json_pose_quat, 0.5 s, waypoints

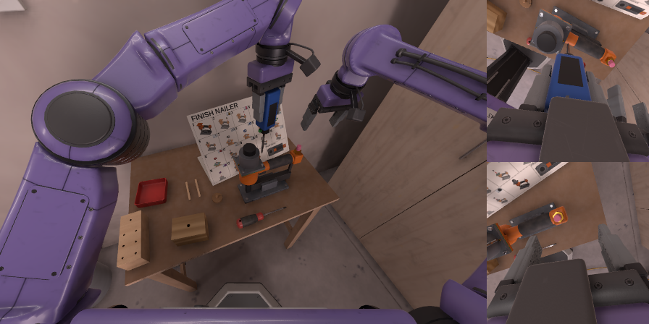R 554 -229 312, 25 5 -97, 19 -98 0, 84. L 522 -61 370, -2 -2 -100, 59 -81 0, 46. Base. Head 0 49. Camera 129 -1 623, 65 0 -76, 0 -100 0
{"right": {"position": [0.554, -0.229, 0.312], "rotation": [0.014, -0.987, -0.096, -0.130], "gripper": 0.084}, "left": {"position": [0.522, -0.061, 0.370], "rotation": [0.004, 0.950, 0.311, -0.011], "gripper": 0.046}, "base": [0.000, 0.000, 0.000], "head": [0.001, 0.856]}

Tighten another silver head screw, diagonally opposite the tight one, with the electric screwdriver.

{"right": {"position": [0.553, -0.228, 0.313]}, "left": {"position": [0.542, -0.038, 0.367], "rotation": [0.006, 0.950, 0.312, -0.007], "gripper": 0.036}}
